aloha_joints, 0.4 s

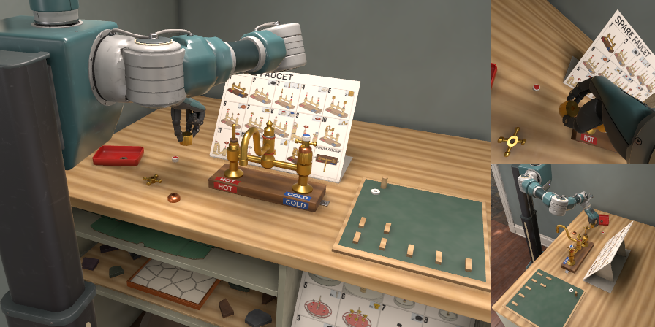R joints 89 30 -109 114 45 -83 110, 511 -36 989, -1 0 -100, 96 -27 -1, 30, tips 16 22 125, 25 66 125, 6 68 125, -10 43 56, -22 42 51. Torso joints 798. Base. Camera -636 -498 1512, 87 22 -45, 25 -97 2
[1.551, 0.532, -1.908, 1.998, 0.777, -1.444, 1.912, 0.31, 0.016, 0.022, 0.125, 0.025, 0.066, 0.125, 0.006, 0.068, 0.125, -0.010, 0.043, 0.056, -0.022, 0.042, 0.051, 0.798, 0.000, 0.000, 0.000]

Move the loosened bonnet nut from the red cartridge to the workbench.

[1.463, 0.389, -1.878, 1.858, 0.824, -1.625, 2.162, 0.15, 0.017, 0.040, 0.120, 0.022, 0.054, 0.122, 0.006, 0.063, 0.123, -0.010, 0.043, 0.056, -0.021, 0.042, 0.051, 0.798, 0.000, 0.000, 0.000]
